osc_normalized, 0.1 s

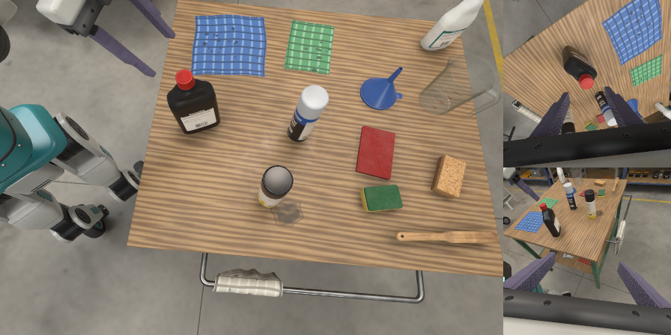R 344 -31 1220, 21 72 -66, 85 -47 -24, 128. L 248 478 1165, 25 31 -92, -41 89 19, 72. Camera 616 382 1566, -20 20 -96, 65 76 3

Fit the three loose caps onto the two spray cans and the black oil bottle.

done
